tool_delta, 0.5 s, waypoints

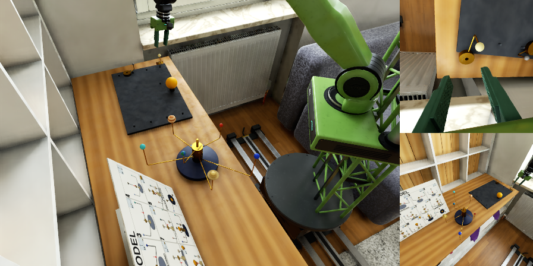R -193 679 1191, -17 98 -12, -70 -20 -68, 46. Base. Camera 786, 1 75 66, 100 -1 0

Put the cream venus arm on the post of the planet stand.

R499500597501502500500 B500500500
